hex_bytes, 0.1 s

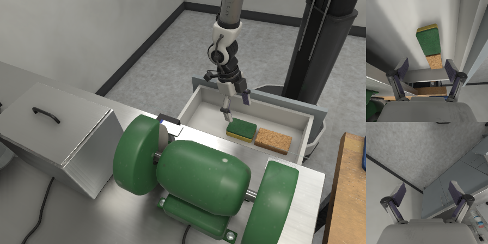R -143 343 1097, 0 100 0, 30 0 -95, 96. L 114 637 542, 22 95 -24, 71 1 70, 84. Camera 1521, -8 78 62, 99 11 0

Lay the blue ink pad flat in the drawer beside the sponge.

8008008008008008000007ED7B67518478138EE193
